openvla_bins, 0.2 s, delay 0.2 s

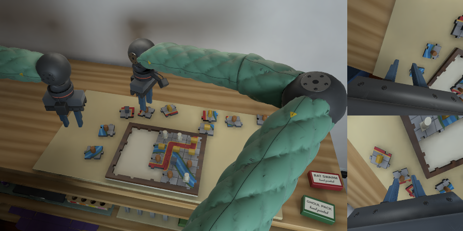R -99 -43 976, -1 72 69, -43 62 -65, 34. L -324 23 876, -1 71 70, 100 1 1, 34. Camera 733, 2 -71 -70

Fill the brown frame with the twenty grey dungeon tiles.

128 128 129 128 127 127 78 128 128 128 128 128 128 79
